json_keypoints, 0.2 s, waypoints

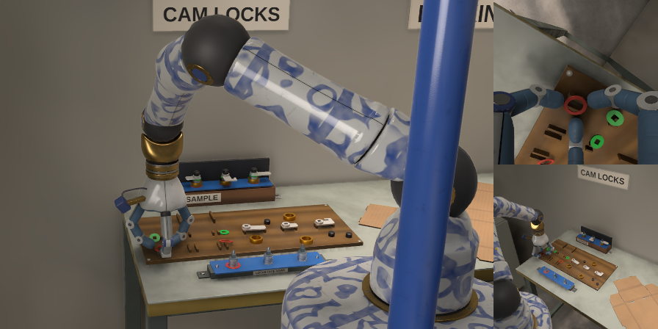R 557 142 6, 1 0 -100, 94 -34 1, 31, tips 0 -24 133, 20 12 133, -21 12 132. Base. Camera -553 733 621, 77 -54 -33, -56 -83 3
{"arm": {"points": [556.8, 141.6, 126.2, 533.3, 150.1, 6.1, 581.7, 132.9, 6.3], "thumb": [0.0, -23.8, 132.9], "index": [20.4, 11.6, 132.6], "middle": [-20.6, 12.0, 132.3]}, "base": [0.0, 0.0, 0.000]}

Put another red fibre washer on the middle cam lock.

{"arm": {"points": [558.1, 141.3, 126.4, 537.9, 148.6, 6.5, 577.0, 134.7, 6.2], "thumb": [0.0, -17.8, 132.9], "index": [16.4, 9.5, 132.6], "middle": [-16.6, 10.0, 132.3]}, "base": [0.2, -0.4, 0.000]}
